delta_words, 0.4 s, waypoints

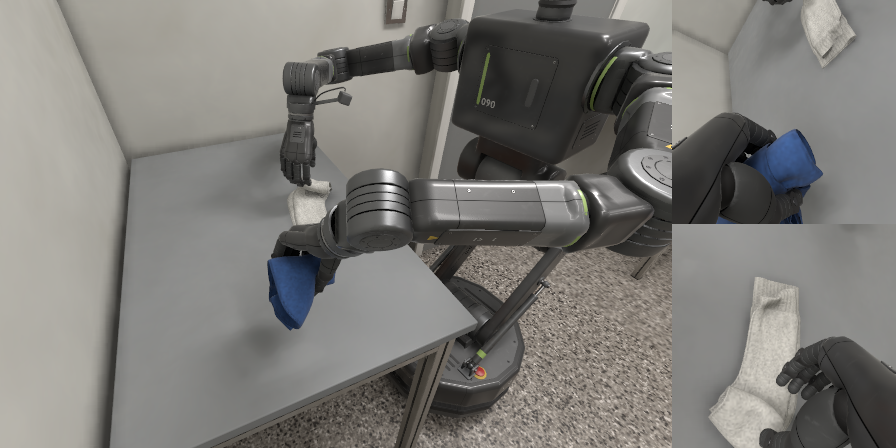R -70 433 763, 8 93 37, -21 38 -90, 44, tips 15 17 125, 21 76 126, 4 77 125, -13 77 121, -28 79 110. L -47 402 358, -27 95 -15, 49 0 -87, 16, tips 15 -32 124, 21 -63 125, 4 -63 125, -12 -58 122, -27 -60 110. Base. Camera 707, 0 62 78, 100 0 0

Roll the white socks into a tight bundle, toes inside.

R right 8 up 18 away 36 tipnear 31 cw 1 tipleft 7 open 1t500500500i500500500m500500500r500500500l500500500 L right 0 cw 1 close 1t500499500i500500500m500500500r500499500l500499500 B501500500
